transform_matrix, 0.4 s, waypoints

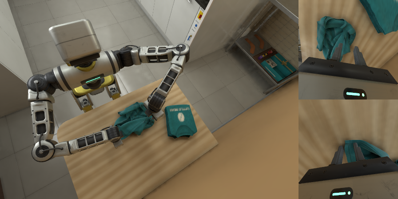R 393 -21 815, 0 0 -100, -100 -1 0, 32. L 381 213 963, 0 0 -100, 98 18 0, 35. Base. Camera 558 -15 1768, -30 30 -91, 49 87 12
right matrix: 0.014 -1.000 -0.002 0.393 -1.000 -0.014 0.000 -0.021 0.000 0.002 -1.000 0.815; gripper: 0.032
left matrix: -0.176 0.984 -0.004 0.381 0.984 0.176 0.004 0.213 0.005 -0.003 -1.000 0.963; gripper: 0.035
base: 0.000 0.000 0.000

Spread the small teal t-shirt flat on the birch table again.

right matrix: 0.014 -1.000 0.003 0.390 -1.000 -0.014 -0.004 -0.021 0.004 -0.003 -1.000 0.812; gripper: 0.030
